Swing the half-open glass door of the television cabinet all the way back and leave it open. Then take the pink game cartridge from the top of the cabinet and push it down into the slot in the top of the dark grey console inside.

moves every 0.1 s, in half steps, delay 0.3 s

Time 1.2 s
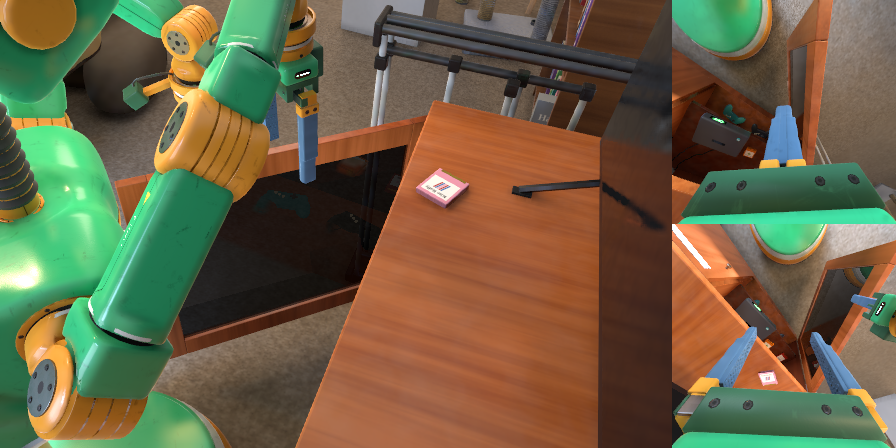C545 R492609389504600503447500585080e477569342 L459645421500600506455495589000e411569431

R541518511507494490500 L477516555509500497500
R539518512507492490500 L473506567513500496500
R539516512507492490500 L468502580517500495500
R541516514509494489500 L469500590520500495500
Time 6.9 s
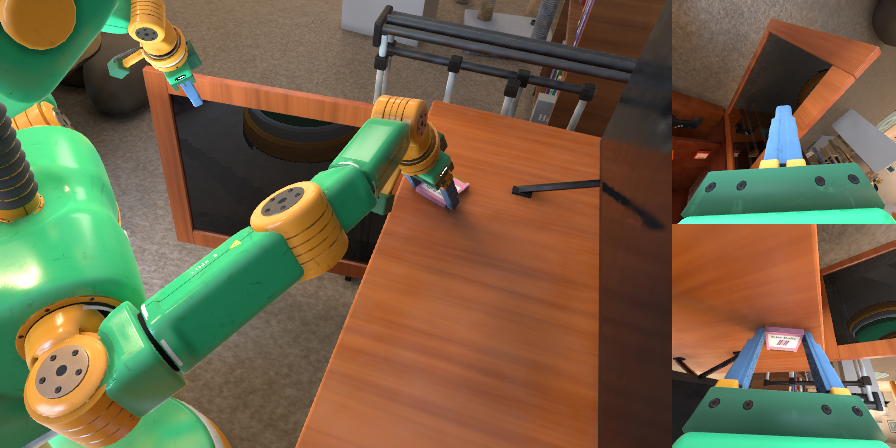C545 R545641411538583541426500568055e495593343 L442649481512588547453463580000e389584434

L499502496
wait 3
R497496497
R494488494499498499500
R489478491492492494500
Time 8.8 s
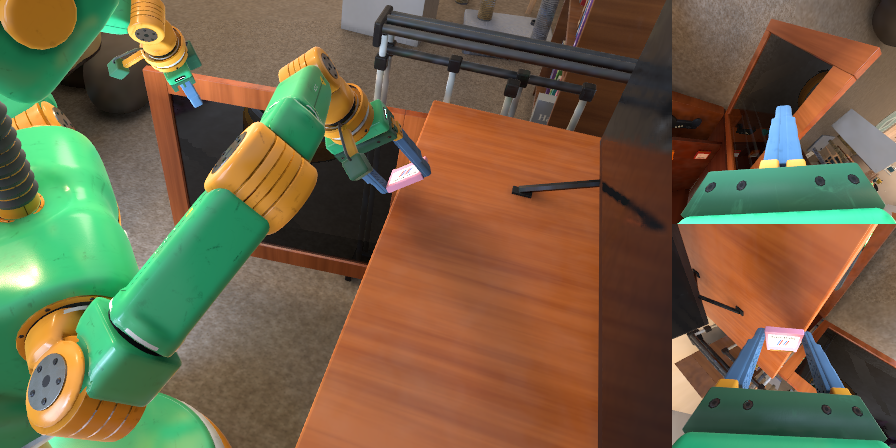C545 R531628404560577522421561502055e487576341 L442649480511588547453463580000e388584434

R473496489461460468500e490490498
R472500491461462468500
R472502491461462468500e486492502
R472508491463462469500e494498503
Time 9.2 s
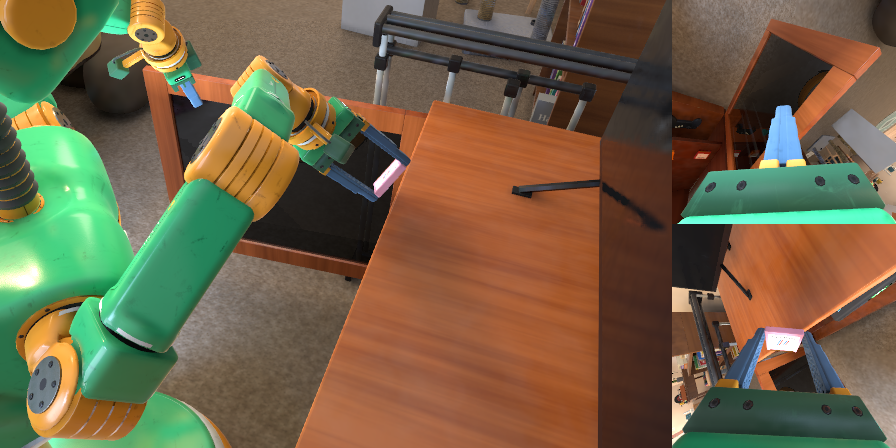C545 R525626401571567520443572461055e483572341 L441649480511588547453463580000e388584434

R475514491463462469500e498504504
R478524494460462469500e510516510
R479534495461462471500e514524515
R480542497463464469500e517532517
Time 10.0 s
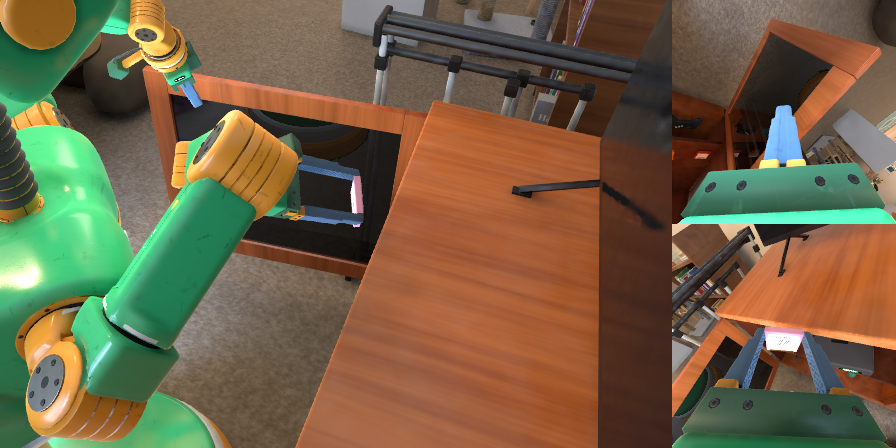C545 R514634399584543533514543411055e483575344 L441649480512588547453463580000e388584434

R490560501470470477500e514552515
R492544500478478482500e514544506
R494530500485484490500e511530500
R499516499493492496500e507516499
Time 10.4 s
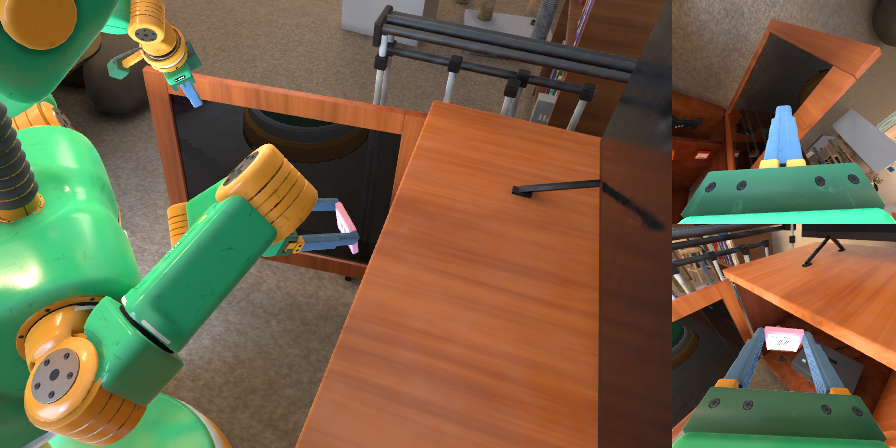C545 R511646400582535546545511411055e487587348 L441649480512588547453463580000e388584434

R499506499e503506500
Re500502500
hold
hold
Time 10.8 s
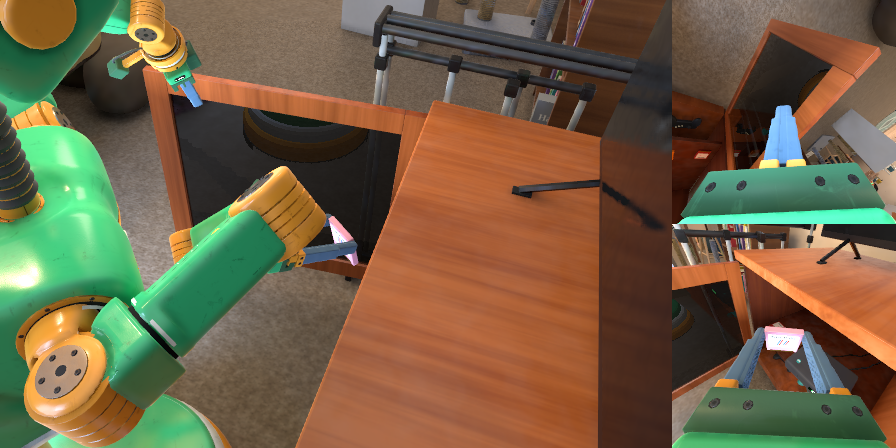C545 R510652400579534550554499416055e489594349 L441649480512588547453463580000e388584434

R500510497e500508500 L500508500e501506499
R500526497e500524500 L500524500e503520500
R500540500e500540500 L500540497e500536500
R500550500e500548503 L500550497e500544503
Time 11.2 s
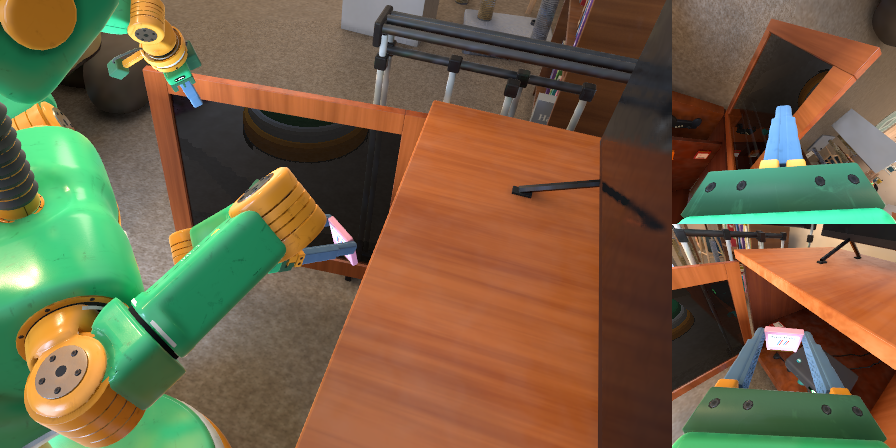C545 R510652400579534550554499416055e489594349 L442649480512588547453463580000e388584434

R499548499e500546503 L499548499e500542503
R499540499e499538501 L500540500e501536501
R500538497e500534500 L499536499e501536499
R500538497e500538500 L499538499e500538500
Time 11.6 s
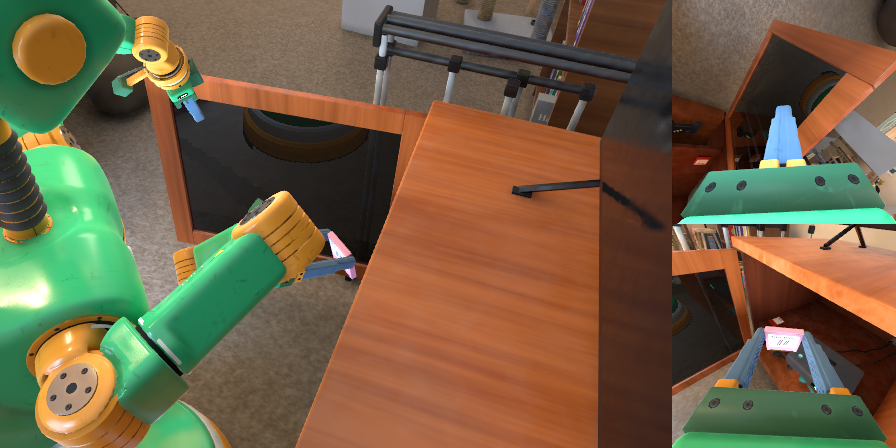C545 R510661400579534550554499416055e489602350 L442659480512588547453463580000e389591434

R499538499e500538500 L500536497e500538500
R500538500e500536500 L501536499e500536500
R500532500e500532497 L499532499e500536497
R499518499e502520496 L499518499e499526496
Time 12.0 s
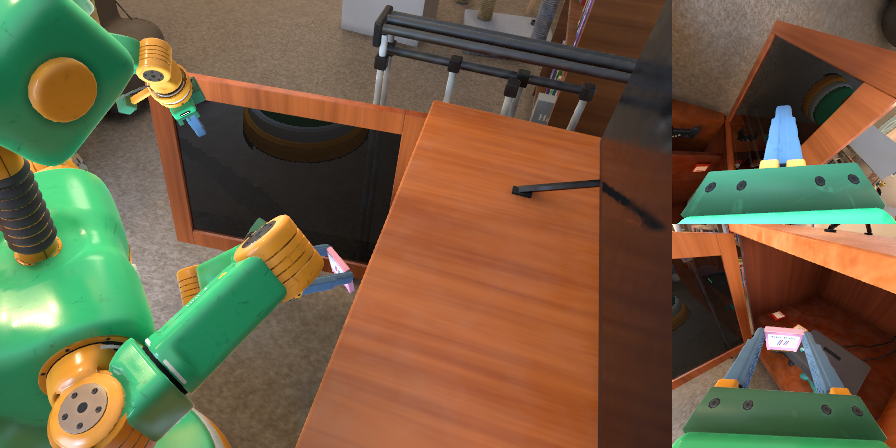C545 R510669400579534550554499416055e489611350 L441667481512588547453463580000e389599434

hold
R501500499
hold
hold
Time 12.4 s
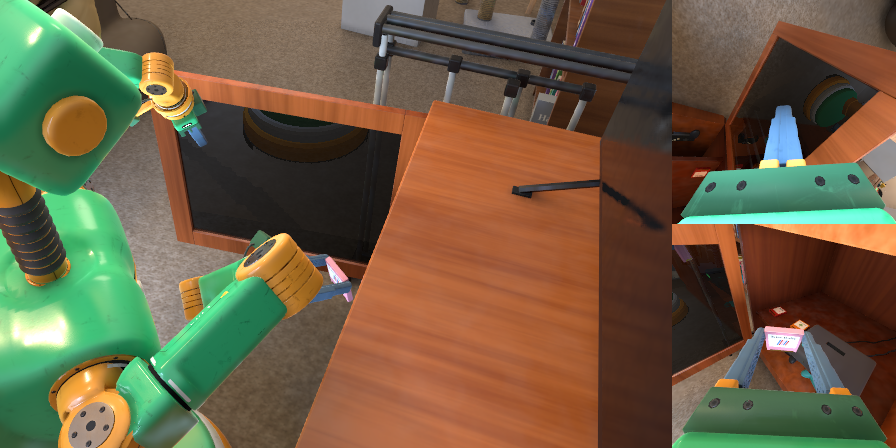C545 R509675400579534550554499416055e489617349 L441672480512588547453463580000e389607434

R507508493500506497500
R517514486500514497500e507528502
R530522477502526496500e511548500
R543532467503536494500e511568500
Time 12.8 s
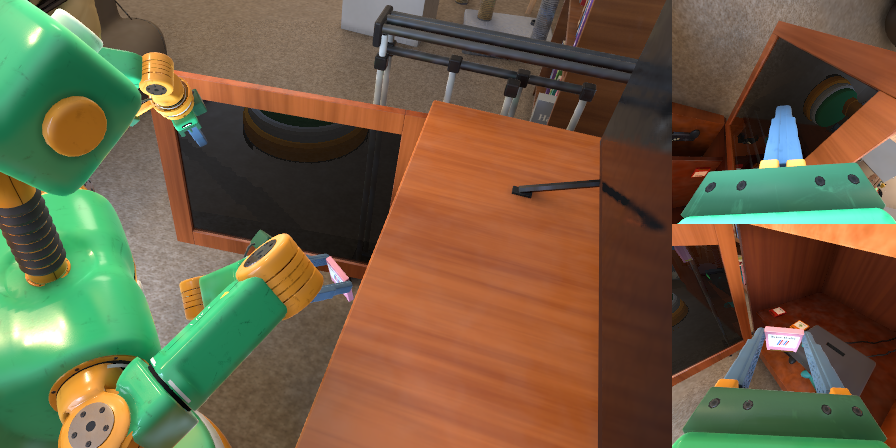C545 R510674400580534550553499415055e490617349 L441672480512588547453463580000e389607434

R552538462502542493500e507576496
R555540456502546493500e502580493
R555540456502546493500e494572494 L500500500
R556536458503542494500e492564491
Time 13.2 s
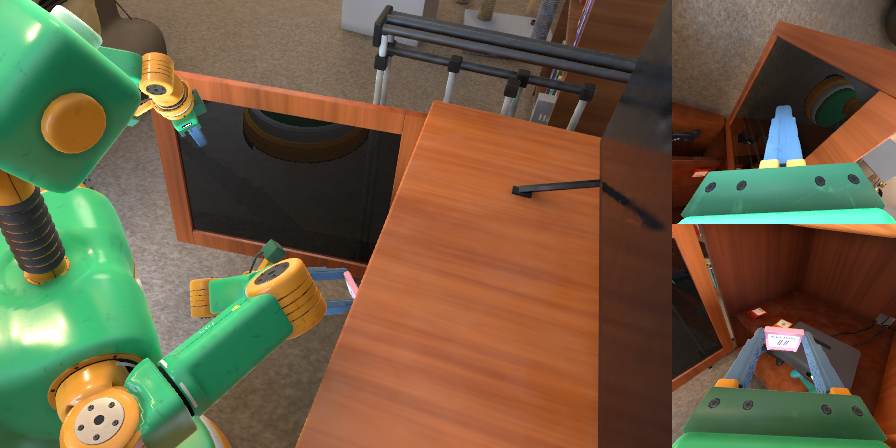C545 R518680394590530532534498406055e491627349 L441672480512588547453463580000e389606434

R555530465503534497500
R556524469501528501500
R556516477501522504500e499522493
R554512482501518504500
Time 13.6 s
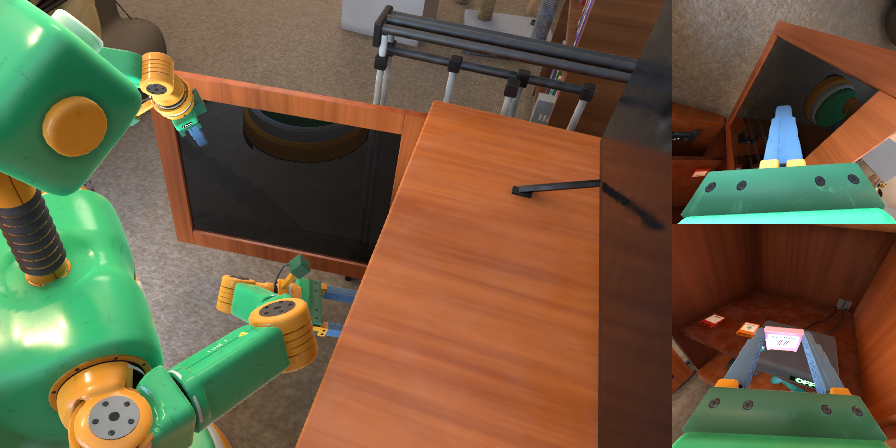C545 R530688386597526500501498400055e490642348 L442672481512588547453463580000e389607434

R553510483501514504500
R546508487503512506500
R533506491501508504500
R523504495501504501500
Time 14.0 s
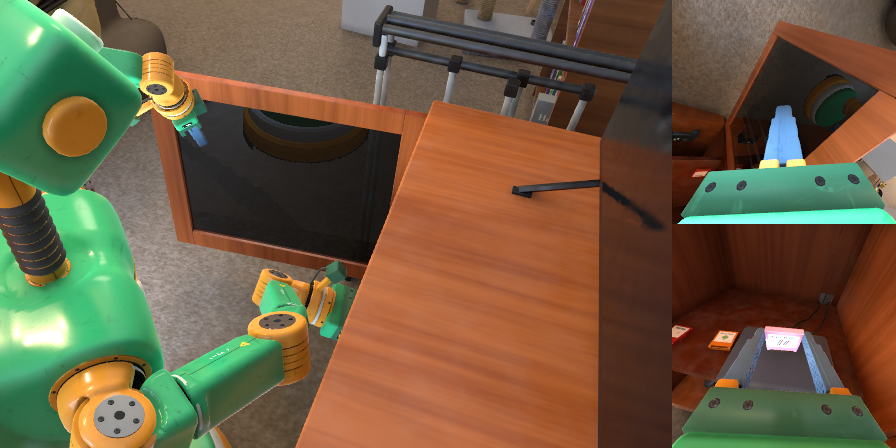C545 R542691380595528484484498401055e489648347 L442672481512588547453463580000e389607434

hold
hold
hold
hold
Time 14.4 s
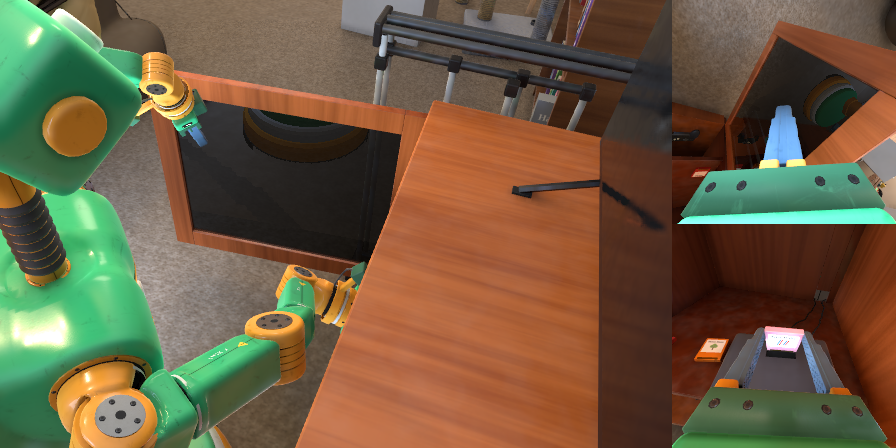C545 R549692378593530478478498402055e488649348 L442672481512588547453463580000e389607434

hold
R501504499501500504500
R503508497503500509500
R506512497504500513500
R509516497504500516500
R509520497505500517500
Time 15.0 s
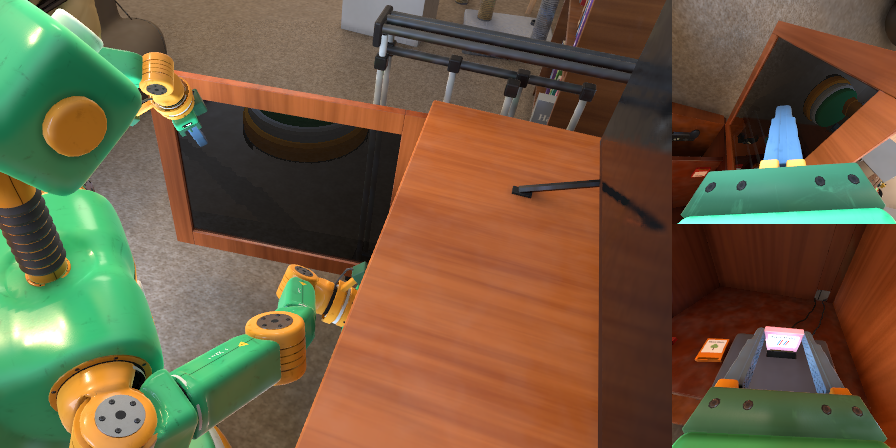C545 R549692379593531479478499402055e488648347 L442672481512588547453463580000e389607434

R507520496505500517500
R506516497504500513500
R504512499503500509500
hold
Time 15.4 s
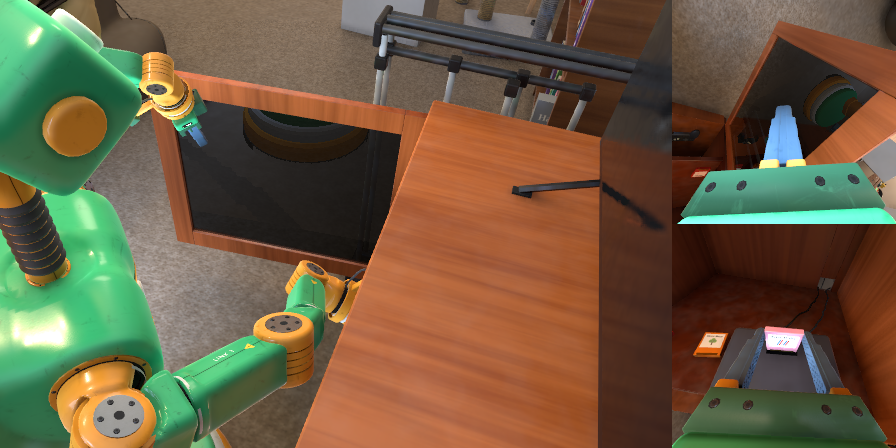C545 R551695378588542480478499402055e491647346 L442672481512588547453463580000e389607434

hold
hold
R501506499500500503500
R501512499501500504500
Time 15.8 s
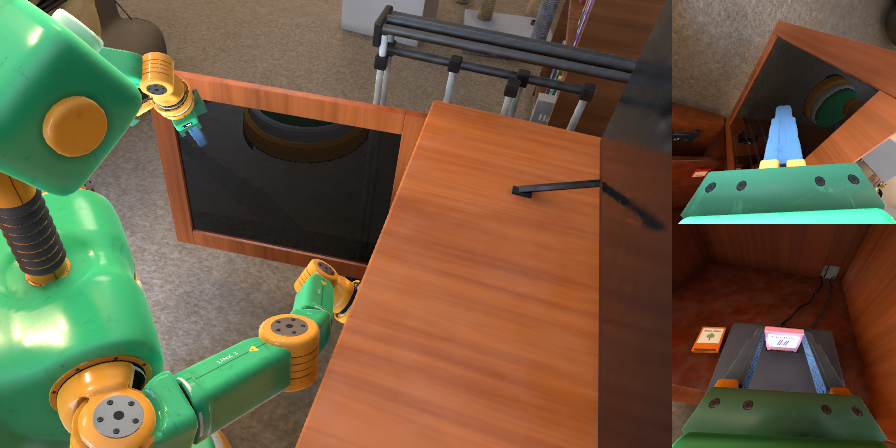C545 R552698378585549481478499402055e492646345 L442672481512588547453463580000e389607434

R501518499503500506500
R501520499503500509500
R501520499503500509500
R501520499503500506500
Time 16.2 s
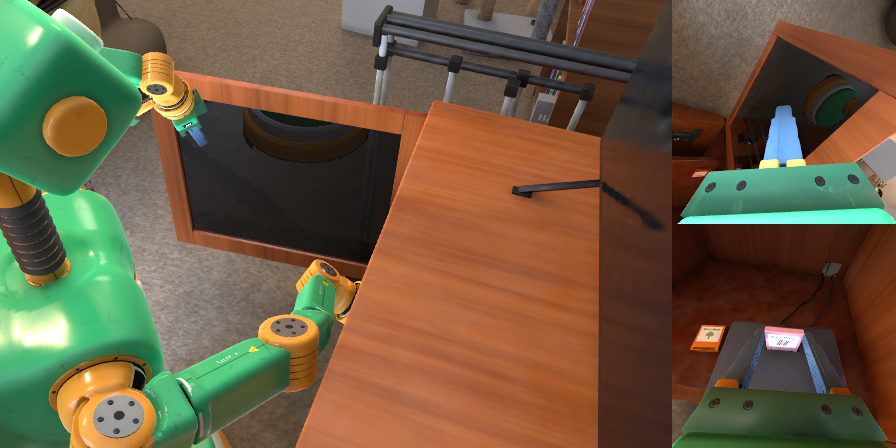C545 R552699378584551481478499402055e492647345 L442672481512588547453463580000e389607434

R501518499
R500512500
R499510499
hold
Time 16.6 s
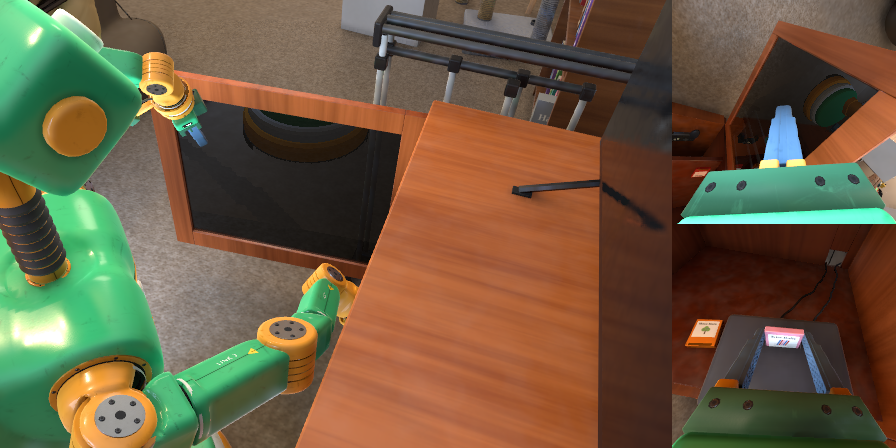C545 R553703378581555481478499402055e491648345 L442672481512588547453463580000e389607434

hold
R500508500
R500504500500500503519
hold
hold
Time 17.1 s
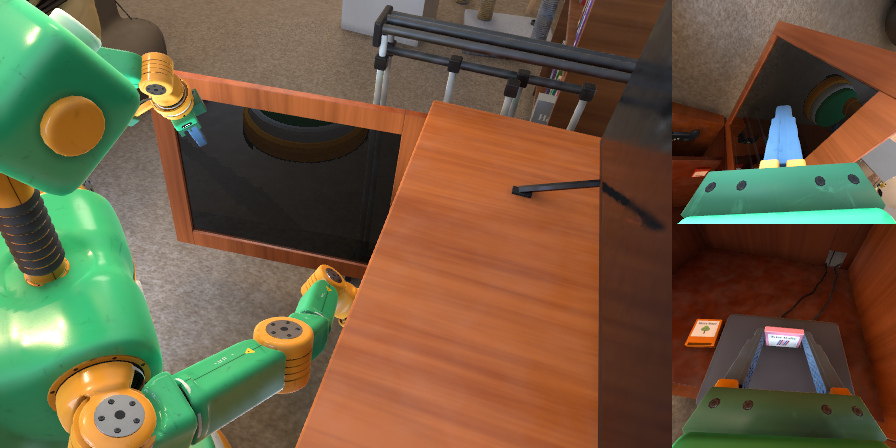C545 R552703378582554481478499402055e490649345 L441672481512588547453463580000e389607434

hold
R499500499
R493500498501500499500
R487498501500500494500
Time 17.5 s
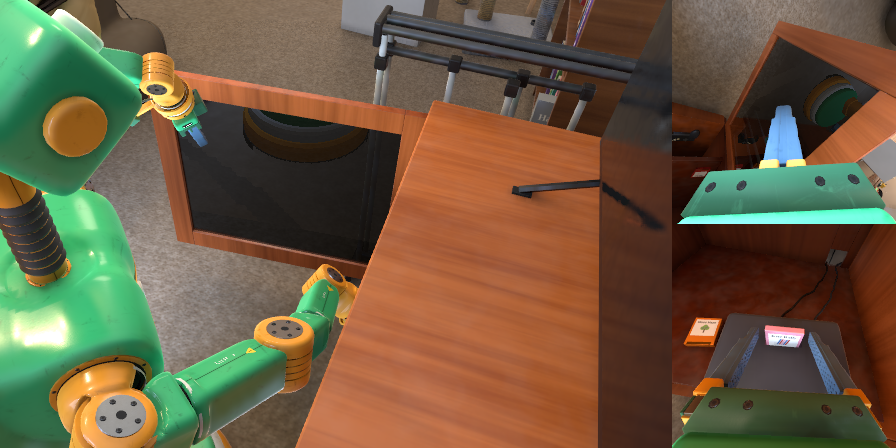C545 R552704378581555481478499402074e490649346 L442672481512588547453463580000e389607434

R473496504499498487500
R457492507498496483500
R445490511498492480500
R435490512496488479500
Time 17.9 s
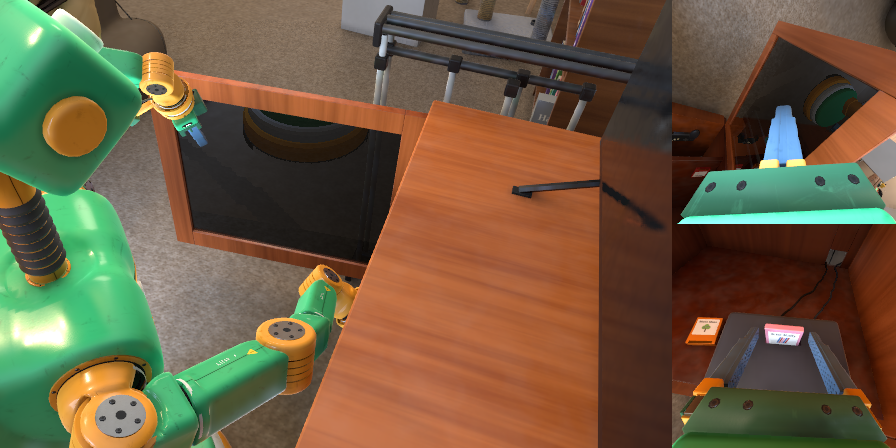C545 R551703378582554481478499402074e490649345 L442672481512588547453463580000e389607434

R427490514498482480500
R423490515498476483500e493502504
R427490514499474487500
R435494512499476493500
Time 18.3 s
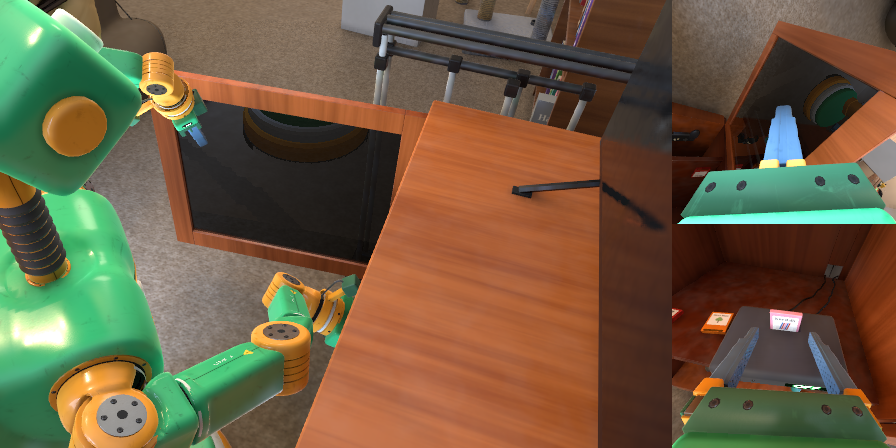C545 R540701381590541486485500401074e489651345 L441672481512588547453463580000e389607434

R452496510499482496500e497510497
R470498506500488497500e497512497
R486500502e497508497
hold
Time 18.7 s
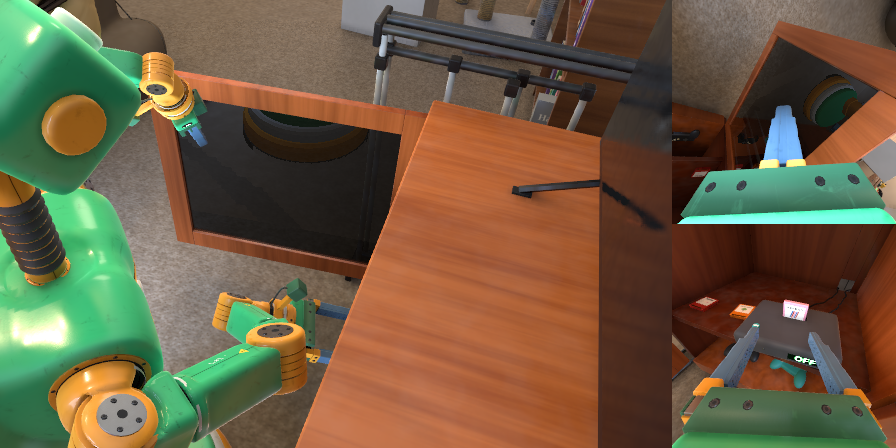C545 R524699384595532504504500400074e488651346 L441672481512588547453463580000e389606434

R499502499
hold
hold
hold
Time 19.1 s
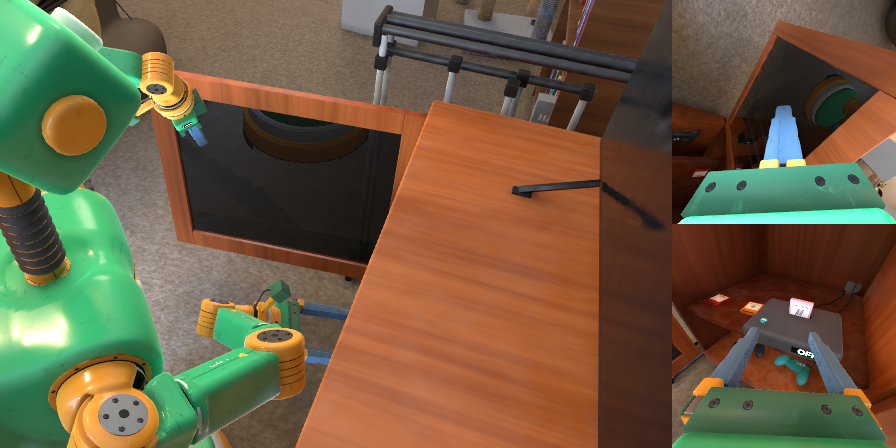C545 R520699385595531509510500400074e488653345 L441672481512588547453463580000e389606434

hold
hold
hold
hold
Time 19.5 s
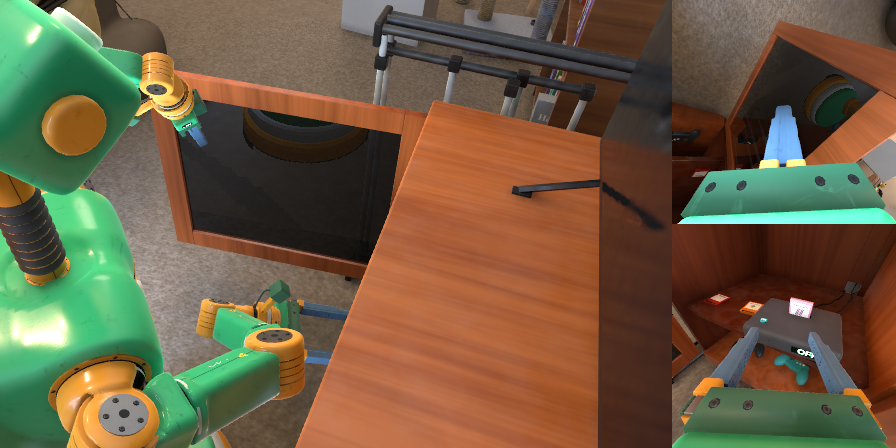C545 R520699385595531509509500400074e488653345 L441672481512588547453463580000e389606434

hold
hold
hold
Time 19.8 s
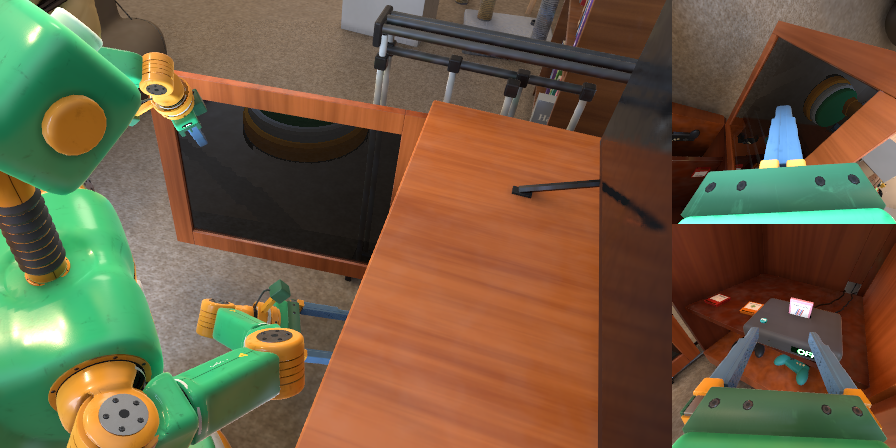C545 R520699385595531509509500400074e488653345 L441672481512588547453463580000e389606434

hold
hold
hold
hold
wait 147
done
